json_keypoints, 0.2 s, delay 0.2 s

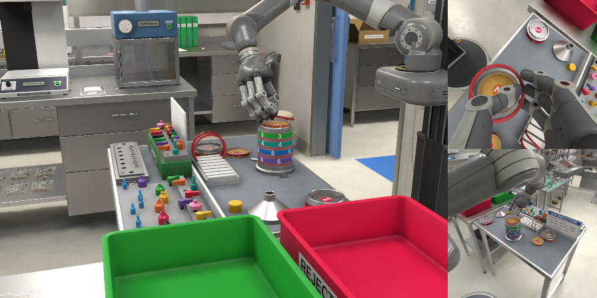R 578 84 191, -17 51 -84, 80 57 18, 0, tips 0 -12 175, 30 5 176, 0 12 179, -30 4 176. Base. Camera 962 1497 539, -17 -94 -30, -98 18 -1
{"arm": {"points": [598.9, 22.1, 291.5, 570.2, 78.0, 188.8, 586.3, 89.4, 192.5], "thumb": [0.0, -11.8, 174.6], "index": [30.3, 4.6, 176.3], "middle": [0.0, 11.6, 178.7], "ring": [-30.3, 3.7, 175.8]}, "base": [0.0, 0.0, 0.000]}

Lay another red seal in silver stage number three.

{"arm": {"points": [597.6, 23.6, 278.6, 570.2, 78.8, 175.2, 586.3, 90.2, 178.9], "thumb": [0.0, -9.8, 174.1], "index": [30.3, 5.4, 176.4], "middle": [0.0, 5.5, 176.7], "ring": [-30.3, 4.0, 175.9]}}
